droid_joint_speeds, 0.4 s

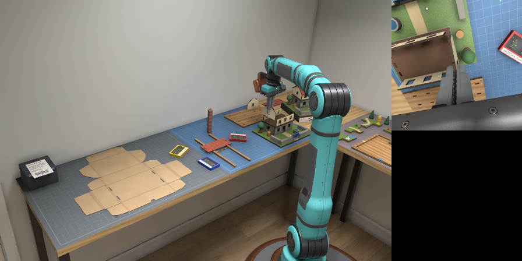R joints 29 1 99 0 80 -28, 586 -293 159, 0 0 -100, 2 100 0, 3. Base. Camera -553 1078 942, 69 -55 -47, -61 -79 3

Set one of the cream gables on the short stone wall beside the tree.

[0.01, 0.01, 0.06, 0.00, -0.07, -0.03, 1.00, 0.000, 0.000, 0.000]
